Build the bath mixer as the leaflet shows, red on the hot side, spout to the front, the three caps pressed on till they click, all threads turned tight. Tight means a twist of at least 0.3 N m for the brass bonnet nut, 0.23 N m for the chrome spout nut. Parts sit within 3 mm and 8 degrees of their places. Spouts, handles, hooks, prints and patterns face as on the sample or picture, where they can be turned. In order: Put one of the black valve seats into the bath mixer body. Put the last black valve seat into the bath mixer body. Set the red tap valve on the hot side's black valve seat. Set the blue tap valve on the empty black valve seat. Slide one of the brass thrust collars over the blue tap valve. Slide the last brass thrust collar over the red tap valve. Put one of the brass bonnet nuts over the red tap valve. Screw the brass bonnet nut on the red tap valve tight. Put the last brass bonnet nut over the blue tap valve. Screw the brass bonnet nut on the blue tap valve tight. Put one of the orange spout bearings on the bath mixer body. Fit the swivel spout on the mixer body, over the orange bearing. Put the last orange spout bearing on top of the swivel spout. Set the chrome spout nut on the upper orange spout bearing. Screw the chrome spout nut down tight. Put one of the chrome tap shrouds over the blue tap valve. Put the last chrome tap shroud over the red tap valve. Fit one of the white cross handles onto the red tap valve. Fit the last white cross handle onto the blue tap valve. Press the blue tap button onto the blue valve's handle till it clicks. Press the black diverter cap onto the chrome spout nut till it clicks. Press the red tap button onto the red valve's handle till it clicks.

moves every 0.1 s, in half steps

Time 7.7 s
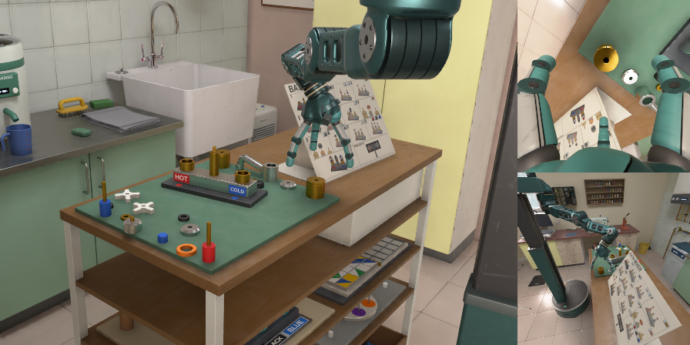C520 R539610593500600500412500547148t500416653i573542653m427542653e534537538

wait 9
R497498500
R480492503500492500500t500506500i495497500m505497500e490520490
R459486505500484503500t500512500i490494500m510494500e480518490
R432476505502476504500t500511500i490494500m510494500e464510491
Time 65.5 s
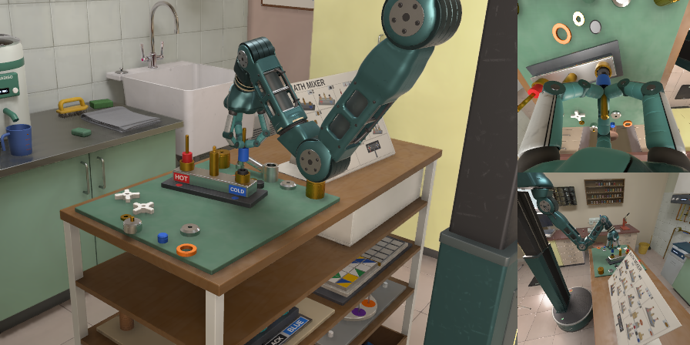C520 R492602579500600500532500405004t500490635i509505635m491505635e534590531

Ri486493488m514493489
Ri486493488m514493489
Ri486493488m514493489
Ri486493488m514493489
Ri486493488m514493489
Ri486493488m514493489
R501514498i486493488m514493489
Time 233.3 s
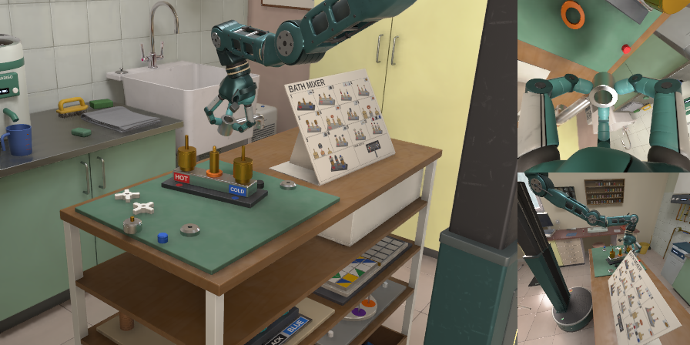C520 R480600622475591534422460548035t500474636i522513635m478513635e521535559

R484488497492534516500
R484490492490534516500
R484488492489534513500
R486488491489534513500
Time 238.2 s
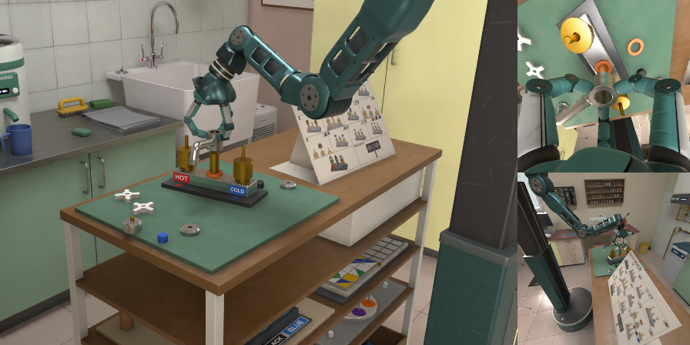C520 R474600588500600500600500506035t500474636i522513635m478513635e534560541

R501518498
R500522500
R500532500
R500542500
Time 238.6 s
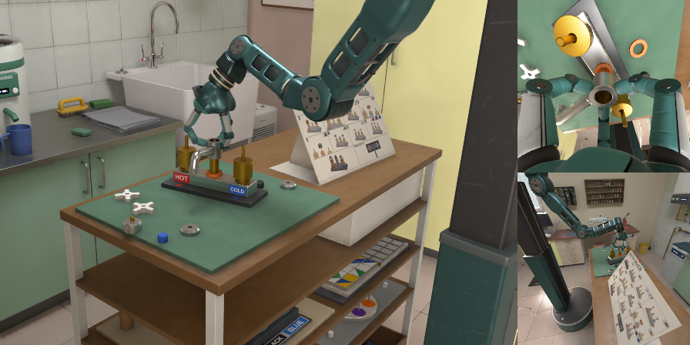C520 R474606588500600500600500506035t500474636i522513635m478513635e534561540

R500548500
R503540499
R503526499
R500512500
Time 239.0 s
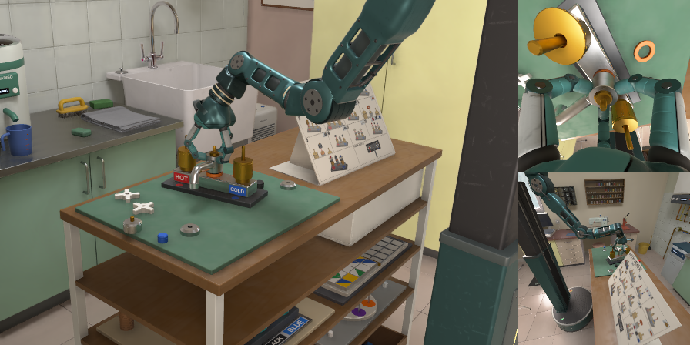C520 R474614588500600500600500506035t500474636i522513635m478513635e535561539

hold
hold
Rt500512493i484490489m516490489
R500500500t500504498i494496497m506496497
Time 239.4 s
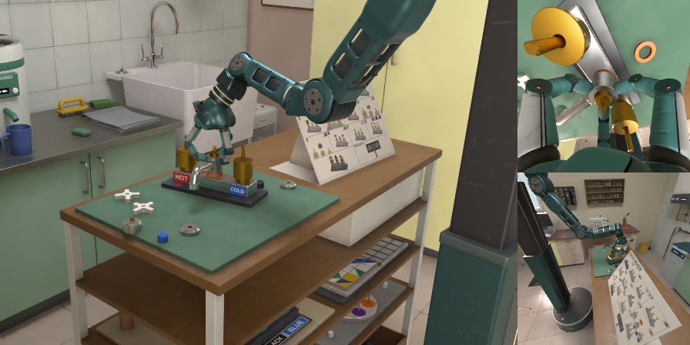C520 R474614588500600500600500506035t500474636i522513635m478513635e535561539

R500498500t500499500i500500501m500500501
R500494500t500498500i501501500m499501500
R500482500t500498500i502501500m499501500
R501468503500502500500t500498499i502501499m498501499
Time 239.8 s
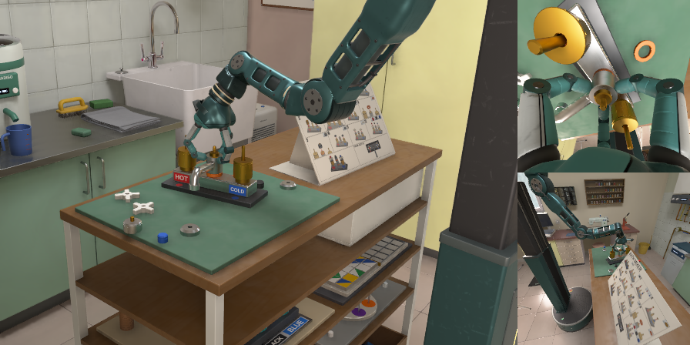C520 R475613588500600500600500507039t500472636i524514636m476514636e535561539

R507464511t500497499i502501499m497501499
R515470524500504500500t500498500i502501500m498501500
R527488545500506500500t500498501i503502501m497502501
R537508565500508500500
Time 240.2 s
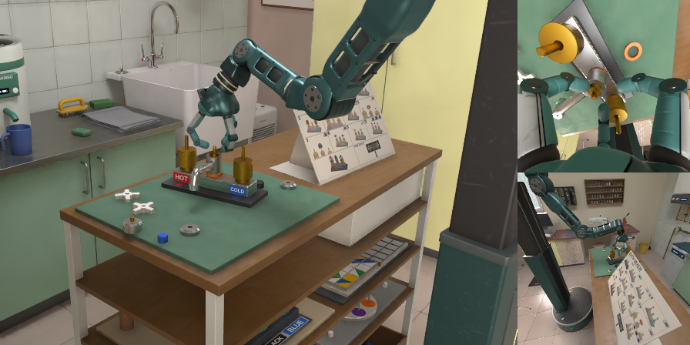C520 R477607593500600500600500504044t500469636i526515635m474515636e535560542

R541536571500510500500
R537558564500508500500
R529572546500506500500
R517574529
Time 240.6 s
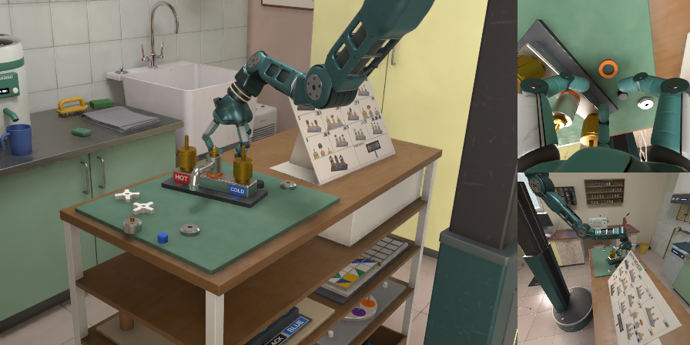C520 R485618606500600499600500498047t500468636i527516636m473516636e537556549

R508560513
R502540505502502501500
R500522500
hold
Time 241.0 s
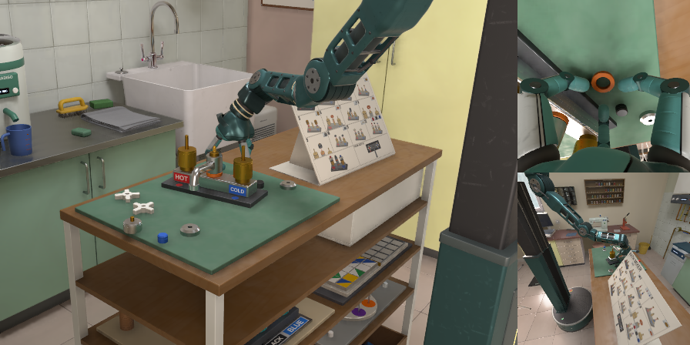C520 R486628608500600500600500496047t500468636i527516636m472516636e537554552

hold
hold
hold
R498516499
R497532501500498500500t500499501
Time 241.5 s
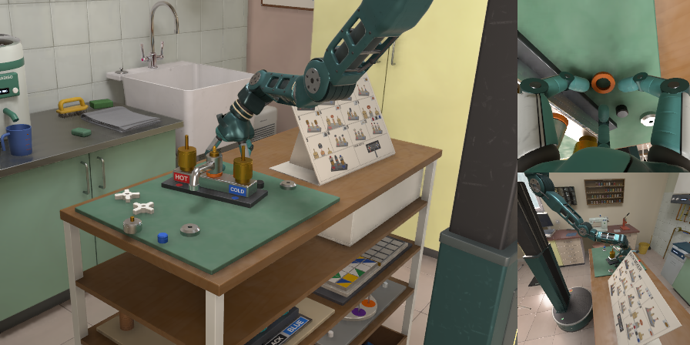C520 R486629608500600500600500497047t500468636i527516636m472516636e537553552

R497534501t500502500i497498499m503498499
R499526502t500501500i499500501m501500500
R500514500t500502499i497498499m504498499
Rt500500499i501501501m499500501
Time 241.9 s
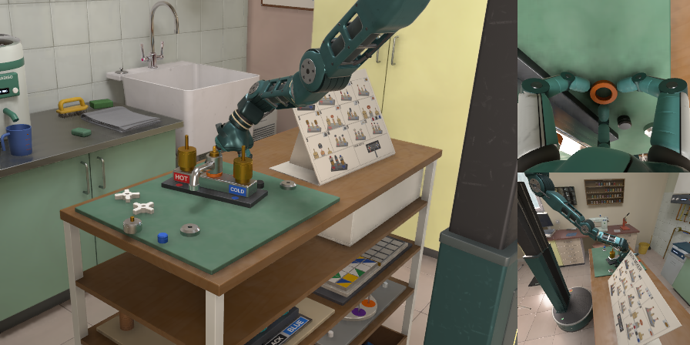C520 R486634608500600500600500497044t500469636i526515636m474515636e535549556

Rt500499500m499501500
Rt500499501
Rt500503500i498499500m503498500
Rt500504500i496497500
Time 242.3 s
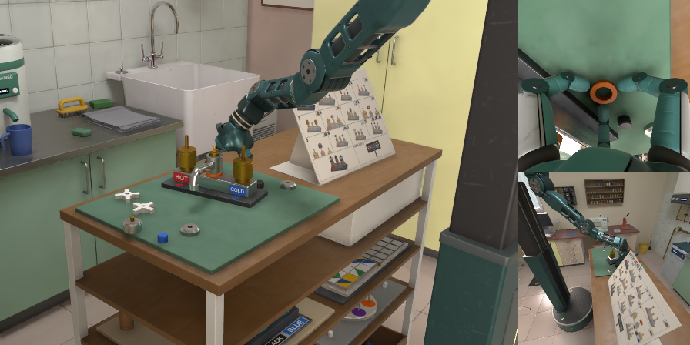C520 R486634608500600500600500497044t500469637i526515637m474515636e535550555

Rt500505500m504498500
Rt500504500i496497500m504498500
Rt500501500i499500500m502499500
Rt500502498i495497497m505497497
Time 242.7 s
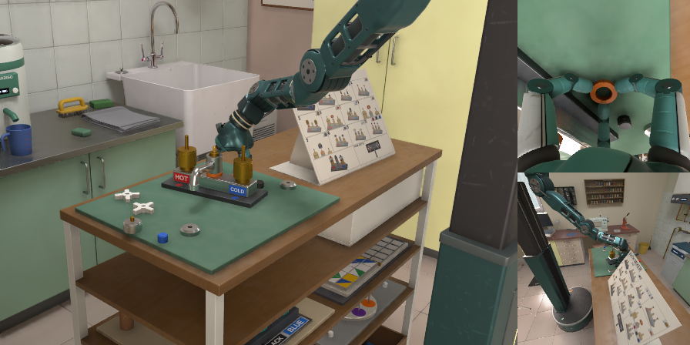C520 R486634608500600500600500497037t500473637i523513637m477513637e535550555

R500502500t500506496i490494494m509495494
Rt500509495i487492492m513493492
hold
hold
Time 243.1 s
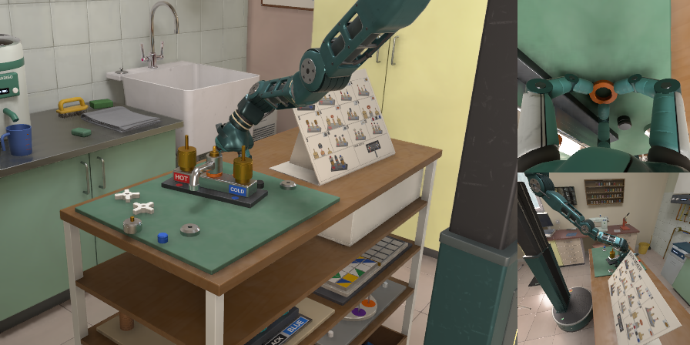C520 R486634608500600500600500497034t500474636i522512636m478513635e535549556

R500498500
hold
R500496500
R500482500
